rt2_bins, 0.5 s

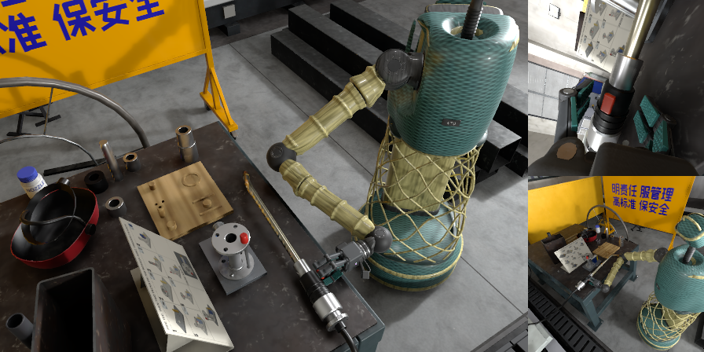R 784 -374 58, 68 -73 -11, -15 1 -99, 80. Base. Camera 1506 -308 1226, -68 -21 -71, -24 97 -6

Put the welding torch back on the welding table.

0 88 170 170 117 119 130 0 128 128 128
